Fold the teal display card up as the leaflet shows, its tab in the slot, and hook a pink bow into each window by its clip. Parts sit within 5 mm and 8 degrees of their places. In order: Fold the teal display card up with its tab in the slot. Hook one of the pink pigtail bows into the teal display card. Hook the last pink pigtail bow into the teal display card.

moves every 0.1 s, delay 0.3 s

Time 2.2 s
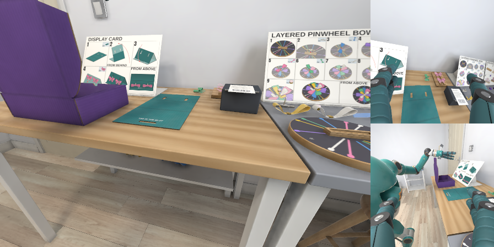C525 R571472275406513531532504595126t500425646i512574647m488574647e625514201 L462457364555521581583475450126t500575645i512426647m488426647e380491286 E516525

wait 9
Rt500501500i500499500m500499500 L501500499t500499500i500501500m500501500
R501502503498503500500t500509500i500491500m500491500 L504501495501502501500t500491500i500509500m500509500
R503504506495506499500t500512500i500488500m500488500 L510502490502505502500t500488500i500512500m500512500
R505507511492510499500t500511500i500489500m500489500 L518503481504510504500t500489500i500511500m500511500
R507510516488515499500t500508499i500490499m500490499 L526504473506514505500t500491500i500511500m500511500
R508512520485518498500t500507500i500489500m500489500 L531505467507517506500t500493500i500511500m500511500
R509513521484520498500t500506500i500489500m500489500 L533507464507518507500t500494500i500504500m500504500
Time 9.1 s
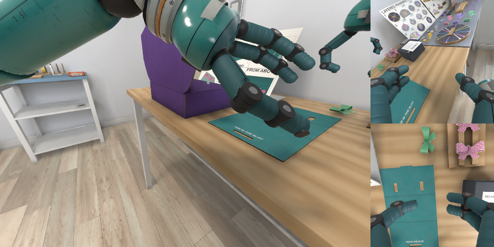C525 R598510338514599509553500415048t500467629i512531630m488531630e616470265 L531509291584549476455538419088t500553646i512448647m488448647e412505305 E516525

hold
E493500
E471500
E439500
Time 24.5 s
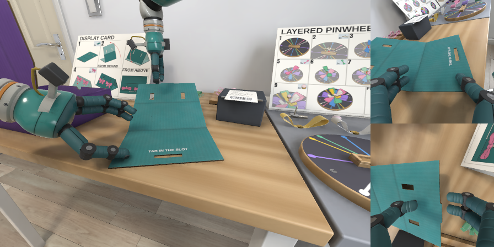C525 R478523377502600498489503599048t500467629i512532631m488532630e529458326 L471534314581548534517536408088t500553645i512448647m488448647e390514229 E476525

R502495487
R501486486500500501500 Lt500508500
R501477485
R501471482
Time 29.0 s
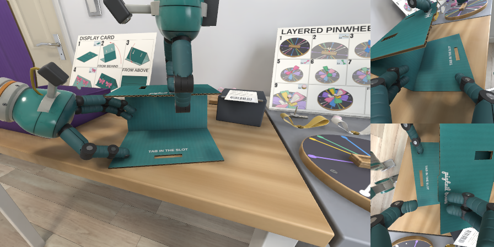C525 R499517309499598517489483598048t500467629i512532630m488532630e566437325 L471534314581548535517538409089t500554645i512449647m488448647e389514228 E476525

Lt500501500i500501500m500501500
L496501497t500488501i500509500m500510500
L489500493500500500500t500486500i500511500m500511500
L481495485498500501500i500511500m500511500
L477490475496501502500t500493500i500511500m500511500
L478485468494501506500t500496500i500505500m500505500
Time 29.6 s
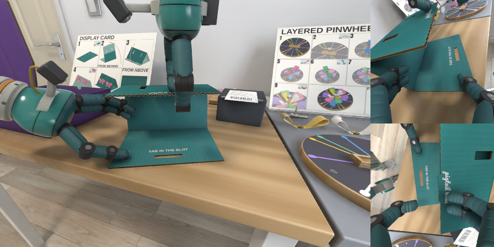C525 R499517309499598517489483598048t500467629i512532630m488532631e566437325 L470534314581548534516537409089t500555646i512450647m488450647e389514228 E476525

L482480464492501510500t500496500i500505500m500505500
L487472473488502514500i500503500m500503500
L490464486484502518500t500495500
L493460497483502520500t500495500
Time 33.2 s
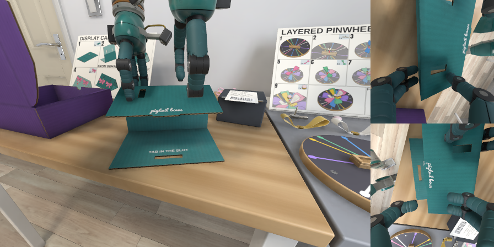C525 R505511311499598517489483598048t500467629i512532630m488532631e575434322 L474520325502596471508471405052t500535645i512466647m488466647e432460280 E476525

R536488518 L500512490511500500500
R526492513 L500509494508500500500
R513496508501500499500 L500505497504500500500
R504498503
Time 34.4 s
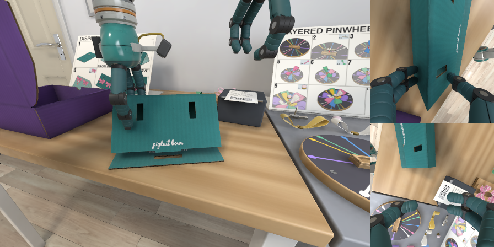C525 R531501324499598518488482598048t500467629i512532630m488532631e606437307 L475527317500600498508498400053t500536646i512466647m488466647e415460274 E476525

Re501496498 L500507498504500500500t500498500
L499506499503500500500
L499505500502500501500
L500506500502500501500m500501500
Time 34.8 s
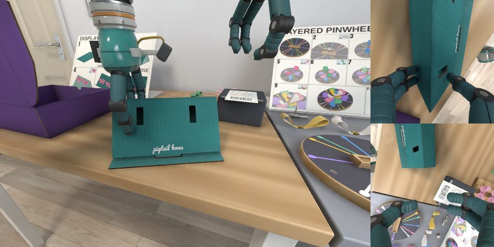C525 R531501324499598518488482598048t500467629i512532630m488532631e606437307 L475529316500600503508503400053t500536646i512466647m488466647e413459274 E476525

hold
L499505501
hold
Lt500495500i500504500m500504500
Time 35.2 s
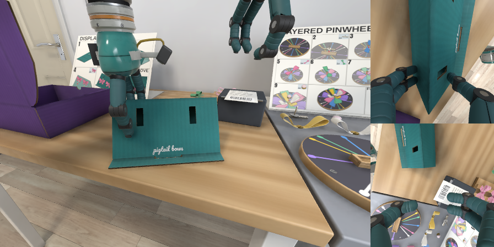C525 R531501324499598518489482598048t500467629i512532630m488532631e605436307 L475529316500600507508507401054t500536645i512465646m488465647e412459273 E476525

L500500501500500500500t500494499m500505499
hold
L500501501i500505499
hold
L500500500
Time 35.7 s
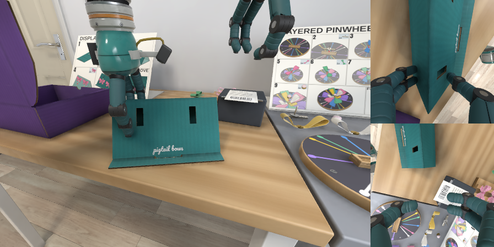C525 R531501324499598518489482598048t500467629i512532630m488532631e605436307 L475529316500600507508507401053t500535645i512465647m488465647e412459273 E476525

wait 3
Li500504500
Lt500498500i500502500m500502500
Lt500501500i500499500m500499500
Lt500502500i500498500m500498500
Lt500503500i500497500m500497500
Lt500504500i500496500m500496500
Lt500510500i500491500m500491500
Lt500514500i500487500m500487500
hold
hold
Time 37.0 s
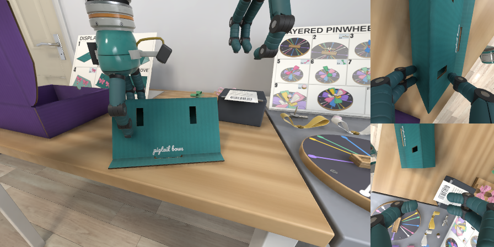C525 R531501324499598518489482598048t500467629i512532630m488532631e605435307 L475529315500600507508507401059t500538645i512462646m488463647e412459273 E476525

hold
hold
Lm500499500
hold
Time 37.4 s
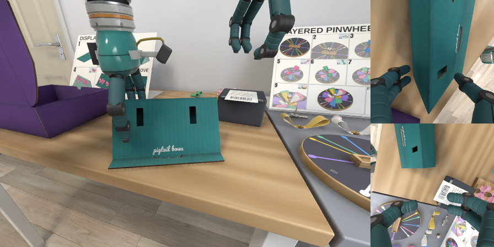C525 R531501324499598518489482598048t500467629i512532630m488532631e605436307 L475529315500600507508507401084t500552645i512450647m488450647e412459273 E476525

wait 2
L499501501
L499495501
L500484501
L500471501
L500461500
L501462499
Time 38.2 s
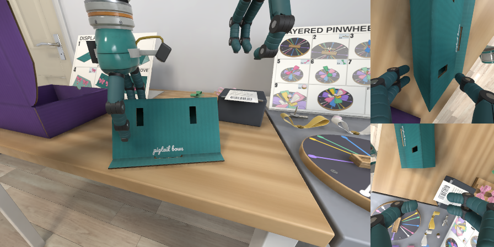C525 R531501324499598518489482598048t500467629i512532630m488532631e605435307 L475527316500600507508507401086t500552645i512450646m488450647e412458273 E476525

L501470500
L500482501
hold
L500499500
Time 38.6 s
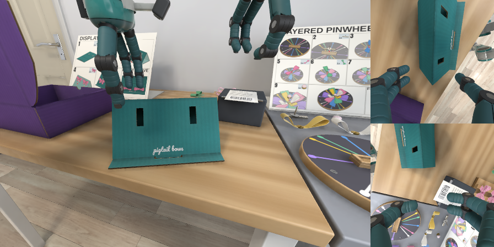C525 R531501324499598518489482598048t500467629i512532630m488532631e605435307 L475512316500600507507507401086t500552645i512450646m488450647e412451272 E476525

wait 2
Rt500498503i500502503m500502503
Rt500492509i500512511m500511511
Rt500473517i500527516m500527516
Rt500465514i500534513m500534513
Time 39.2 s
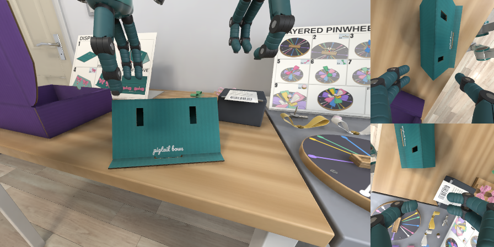C525 R531501324499598518489482598048t500467629i512532630m488532631e605436307 L475509316500600507508507401086t500552645i512450646m488450647e412448272 E476525

Rt500471508i500530506m500530506
Rt500482500i500517501
Rt500491499i500508500
Ri500502500m500502500
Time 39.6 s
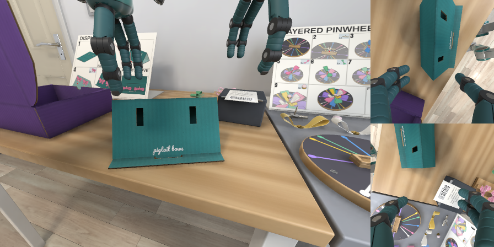C525 R531501324499598518489482598107t500438647i512562647m488562647e605436307 L475509316500600507508507401086t500552645i512450646m488450647e412448272 E476525

Rt500498499i500499500m500499500
R501501505500501500500t500512500i500490500m500491500 L497500497
R502502512499502500500i500488500m500488500 L492500493
R504504523498504501500t500511500i500489500m500489500 L483500486
R506507535498506501500t500507499i500489499m500490499 L473500479
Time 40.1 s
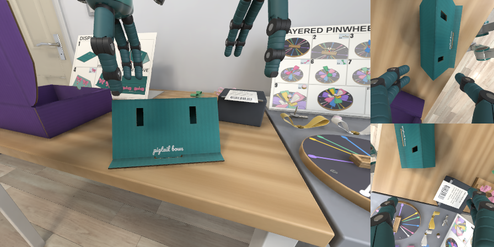C525 R531501324499598518489482598126t500426646i512573647m488573647e605436307 L475509316500600507508507401086t500552645i512450646m488450647e412448272 E476525

R508509544498507500500t500506500i500489500m500489500 L466500473
R509509549497508500500t500505500i500489500m500489500 L462501469e464496470
R509509552497509501500t500506500i500488500m500488500 L460501467e465494466
R509509552498509501500t500507500i500488500m500488500 L461500467
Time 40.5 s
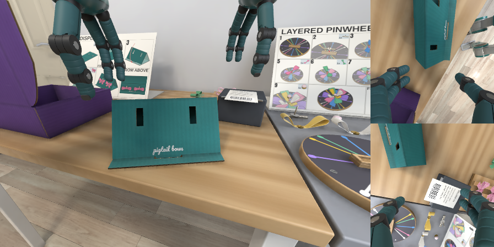C525 R533503336499599515496485599102t500440646i512558647m488558647e605437308 L466509309500600507508507401086t500552645i512450646m488450647e404448267 E476525

R510510552498509501500t500508500i500488500m500489500e483505514 L461500467
R509508552498509501500t500508500i500488500m500488500e479502515 L461499468
R509510552497508500500t500508500i500488500m500488500 L460501467
R509511552497508500500t500509500i500488500m500488500 L460501467
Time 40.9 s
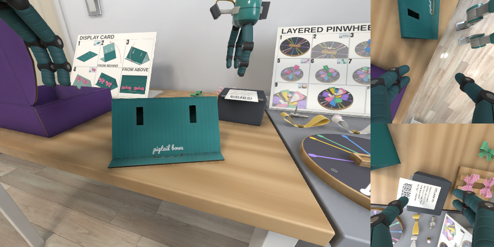C525 R537507358500600510509490599081t500447646i512544647m488545647e601440312 L449509294500600508508508401086t500552645i512450646m488450647e388446252 E476525

R509509550498508501500t500509500i500489500m500488500 L462500469
R509508546499508501500t500509500i500495500m500495500 L465500471
R506507536499507500500t500512500i500495500m500494500 L473500477
R504505525499505500500t500512500m500497500 L482500485
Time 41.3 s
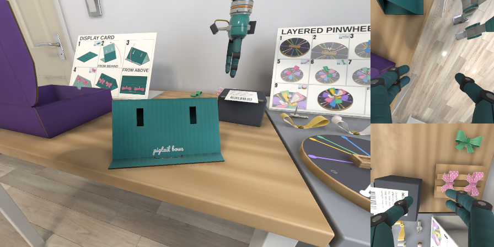C525 R541512380500600504522496598058t500457646i512531647m488532647e590443320 L432509280500600507508507401086t500552645i512450646m488450647e376446231 E476525

R502503514t500502500i500498500m500498500 L490500492
R501501506t500507498i500493498m500493498 L496500497
Rt500505500i500499500m500499500
Rt500510498i500495499m500494499
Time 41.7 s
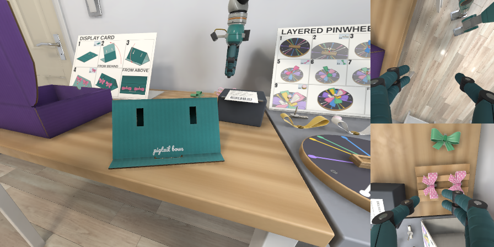C525 R544514394500600502530498595039t500469646i512525647m488525647e577449326 L422509271500600507508507401086t500552645i512450646m488450647e371445213 E476525

Rt500516495i500491497m500491497
Rt500500501i500502500m500502500
Rt500496501m500505501
R500499500t500492503i500507502
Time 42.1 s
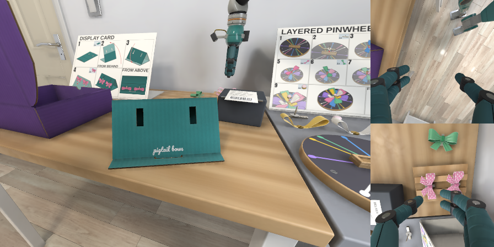C525 R544515395500600502530498595029t500476645i512522646m488521646e576450326 L421509271500600507508507401086t500552645i512450646m488450647e371445212 E476525

hold
hold
R500501500
R500508500
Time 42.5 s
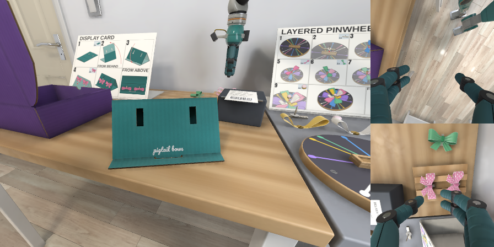C525 R544514395500600502530498595031t500475645i512523646m488524646e576449326 L421509271500600507508507401086t500552645i512450646m488450647e371445212 E476525

R499517499
R498527499
R498532499
R499530499500500499500
R500524500
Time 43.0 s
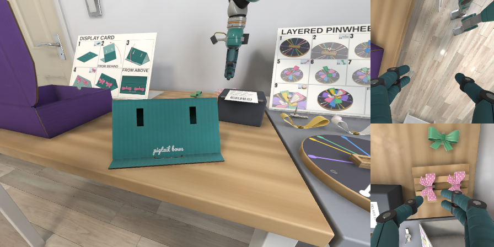C525 R544518395500600502530498595033t500475646i512524646m488524647e576451327 L421509271500600507508507401086t500552645i512450646m488450647e371445212 E476525

R500516500
R500510499
R499505499
hold
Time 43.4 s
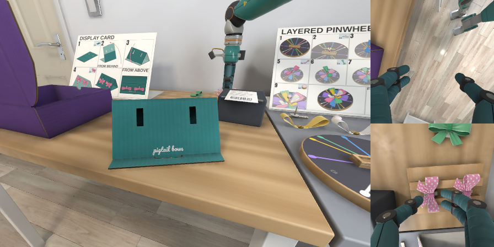C525 R543530394501600502530498595033t500475646i512524646m488524647e575457328 L421509271500600507508507401086t500552645i512450646m488450647e371445212 E476525

hold
hold
hold
hold
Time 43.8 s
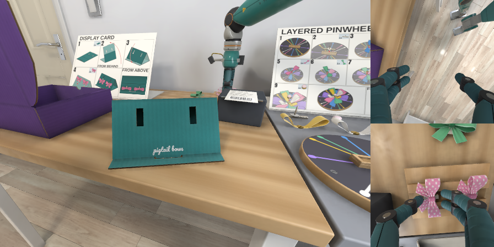C525 R543533394501600502530498595033t500475646i512524646m488524647e575458328 L421509271500600507508507401086t500552645i512450646m488450647e371445212 E476525

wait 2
Rt500505500i500496500m500495500
hold
Rt500505500i500496500
Rt500505500i500496500m500495500
Rt500505500i500496500m500495500
Rt500505500i500496500m500495500
Rt500505500i500496500m500495500
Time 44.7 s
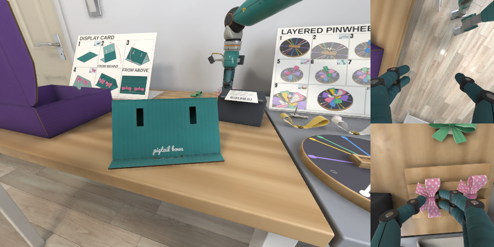C525 R543533394501600502530498595024t500479646i512520646m488520647e575458328 L421509271500600507508507401086t500552645i512450646m488450647e371445212 E476525

Rt500505500i500496500m500495500
Rt500505500i500496500m500495500
R500501501t500502499i500499500m500498499
Rt500505497i500497498m500496498
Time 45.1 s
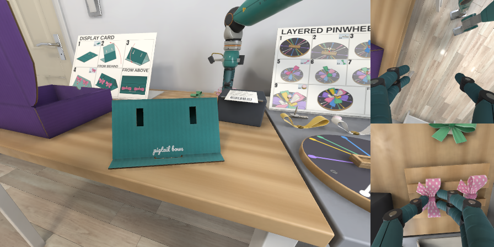C525 R543533394501600502530498595014t500485646i512516646m488515647e575458328 L421509271500600507508507401086t500552645i512450646m488450647e371445212 E476525

Rt500509496i500495498m500494497
R500501500t500510496i500494498
Ri500494498
Rm500494498
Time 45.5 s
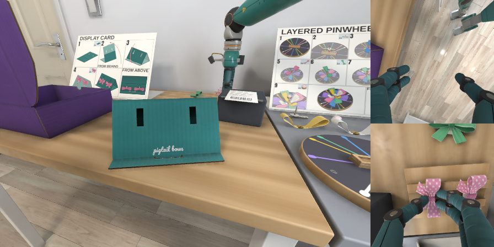C525 R543533394501600502530498595013t500485646i512515646m488514647e575458328 L421509271500600507508507401086t500552645i512450646m488450647e371445212 E476525

Rt500507497i500495498m500495498
Rt500506498i500496499m500496499
R500498500t500507497i500495498m500495498
R500494500t500506498i500496499m500496499
R500485500
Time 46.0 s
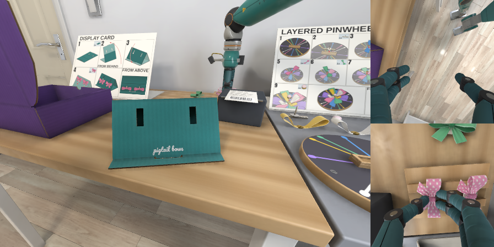C525 R543533394501600502530498595012t500486645i512515646m488514646e575458328 L421509271500600507508507401086t500552645i512450646m488450647e371445212 E476525

R500473499
R497462496
R493454492
R489453487
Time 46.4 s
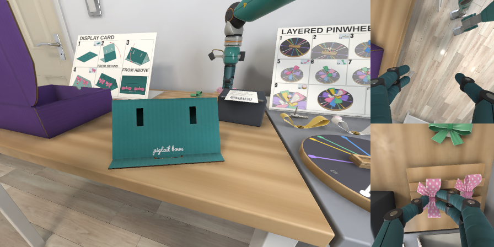C525 R543529394501600502530498595011t500486645i512515646m488514647e576456327 L421509271500600507508507401086t500552645i512450646m488450647e371445212 E476525

R485459481
R486471481
R488483485
R492493491
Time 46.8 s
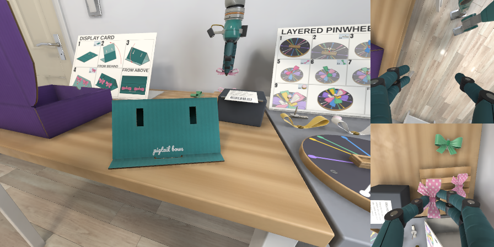C525 R539510390501600503530497595011t500486645i512515646m488514647e578448325 L421509271500600507508507401086t500552645i512450646m488450647e371445212 E476525

R496498496
hold
hold
Rm500495498 B499500500
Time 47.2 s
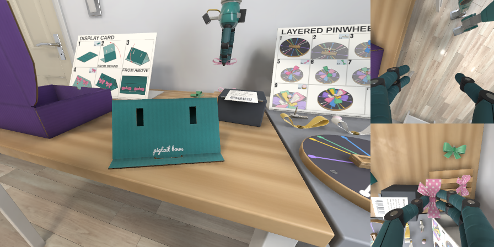C525 R535503384501600503530497595011t500486645i512515646m488514647e580443324 L421509271500600507508507401086t500552645i512450646m488450647e371445212 E476525

B491500500
B477500500
B462500499
B451500499
B444500499
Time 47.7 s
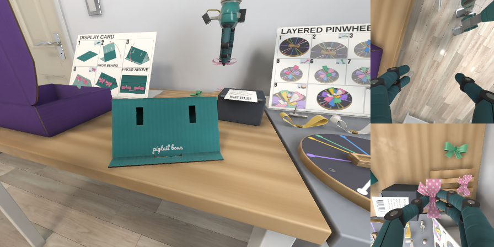C525 R535504384501600502530498595011t500486645i512515646m488514647e580443324 L421510271500600506508506400086t500552645i512450646m488450647e371445212 E476525

B446501499
B452501499
B465500500
B480500500
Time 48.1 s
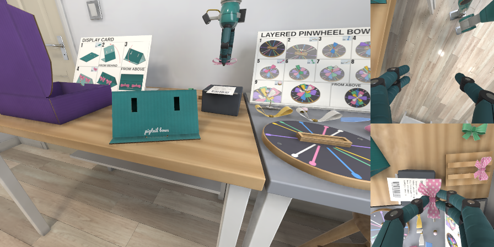C525 R535503384501600502530497595011t500486645i512515646m488514646e579443327 L421509271500600507508507401086t500552645i512450646m488450647e370445215 E476525

hold
hold
hold
hold
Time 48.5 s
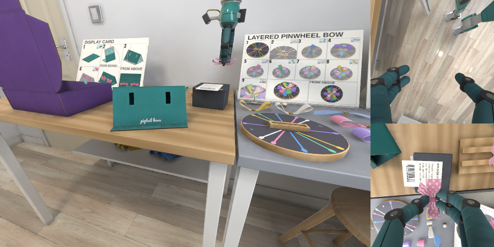C524 R535503384501600503530497595011t500486645i512515646m488513646e580443325 L421509271500600507508507401086t500552645i512450646m488450647e371445213 E476525

hold
hold
hold
R495500497502499500500
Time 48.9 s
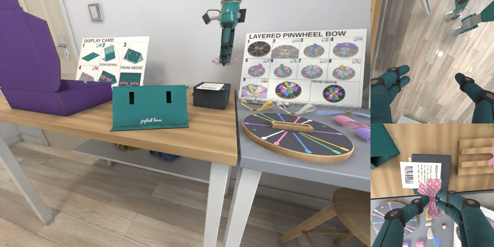C525 R535503384501600502530497595011t500486645i512515646m488514646e580443324 L421509271500600507508507401086t500552645i512450646m488450647e371445212 E476525

R489500491504498499500
R479499483508497499500
R470500477512496499500
R464500471514494499500
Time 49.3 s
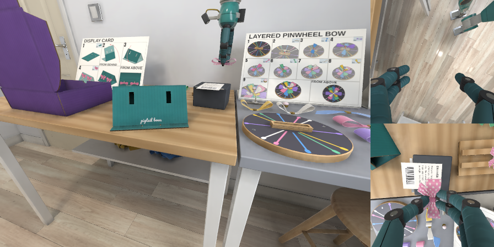C525 R533503383501600504529496596011t500486645i512515646m488514646e581443324 L421509271500600507508507401086t500552645i512450646m488450647e371445212 E476525

R460500468515494498500
R458500467516494498500e488490501
R458501467516494499500
R459502468515494499500
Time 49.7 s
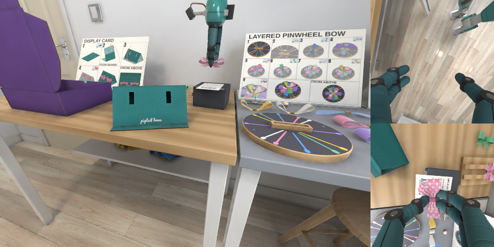C525 R520503373502597522522478595011t500486645i512515646m488513646e583440322 L421509271500600507508507401086t500552645i512450646m488450647e371445212 E476525

R460503468515493498500
R460506468515493498500
R460511469516494499500e455499506
R461515469516494499500
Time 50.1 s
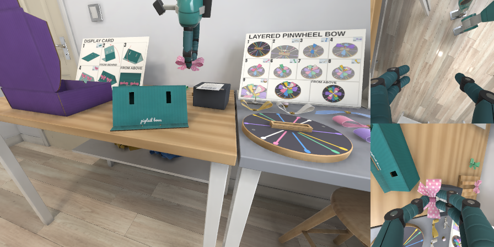C525 R502503360501589545513455588011t500486645i512515646m488513646e576437323 L421509271500600507508507401086t500552645i512450646m488450647e371445212 E476525

R461517469516494498500
R462518470515494498500
R462518470516494498500
R466518474515494499500
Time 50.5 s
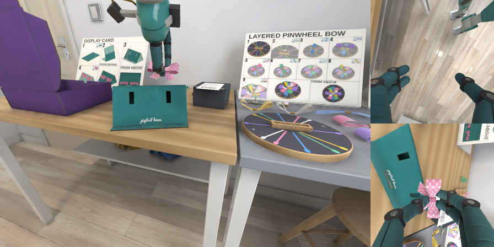C525 R485508347498576565503435576011t500486645i512515646m488513646e557437326 L421509271500600507508507401086t500552645i512450646m488450647e371445212 E476525

R473518482513494499500
R483517493510496499500
R491514502508497499500
R496510507505498499500
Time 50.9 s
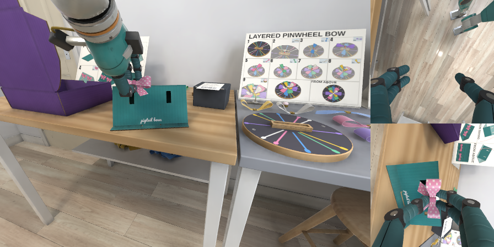C525 R470515335493559580495419559011t500486645i512515646m488513646e532443324 L421509271500600507508507401086t500552645i512450646m488450647e371445212 E476525

R499507507
R500503504501499500500
hold
hold
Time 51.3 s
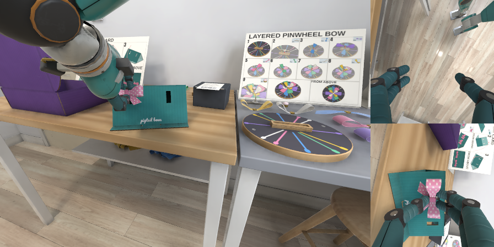C525 R466520336490551586492414550011t500486645i512515646m488513646e523449322 L421509271500600507508507401086t500552645i512450646m488450647e371445212 E476525

hold
R500501503500499500500
R500503506501497500500
R500505508501496501500
R499506507501497501500
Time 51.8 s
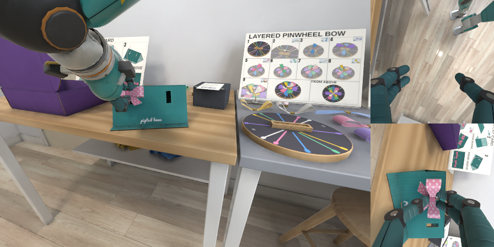C525 R466521337490550586491414549011t500486645i512515646m488513646e523449322 L421509271500600507508507401086t500552645i512450646m488450647e371445212 E476525

R499506507
R499505506500499500500i500495498
R500506503
R501506501499500500500
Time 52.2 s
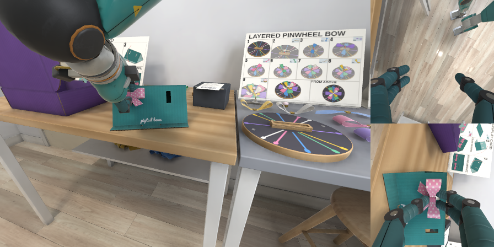C525 R466523340486549586490413548011t500486645i512515646m488513646e525450323 L421509271500600507508507401086t500552645i512450646m488450647e371445212 E476525

R500508498
R500509496498500500500
R501511494
R501513494i500492498m500493498
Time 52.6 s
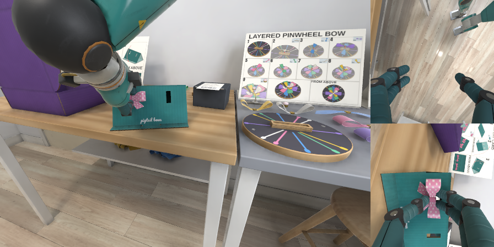C525 R466525341485549586489413548011t500486645i512515646m488513646e525452323 L421509271500600507508507401086t500552645i512450646m488450647e371445212 E476525

R501513494i500490497m500490497
R501513495t500504498i500489497
hold
hold
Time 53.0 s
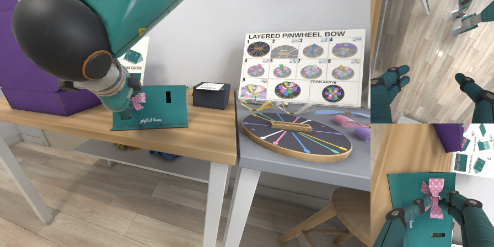C525 R465527340485549586491413548012t500491644i512520647m488519647e524454323 L421509271500600507508507401086t500552645i512450646m488450647e371445212 E476525

Ri500486496
hold
R500501501500500500500
hold
hold
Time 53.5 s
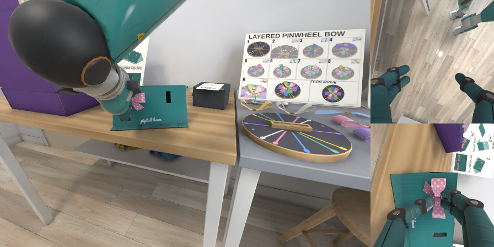C525 R465528339485548586491413548012t500494642i512523648m488522648e523454323 L421509271500600507508507401086t500552645i512450646m488450647e371445212 E476525

R500504499t500502499i500490497m500489497 L500500500
Ri500491497
hold
R500503500
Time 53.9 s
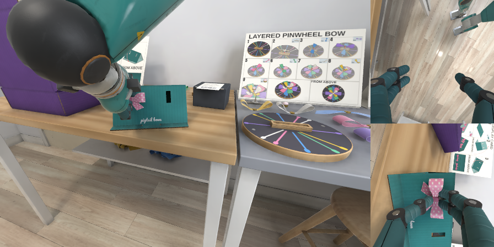C525 R465527340485547587491412547009t500493642i512520648m488519647e523454323 L421509271500600507508507401086t500552645i512450646m488450647e371445212 E476525

R500501501
R500499502m500490497
R500498503t500503499
R500498502
Rt500503499i500495498m500494498
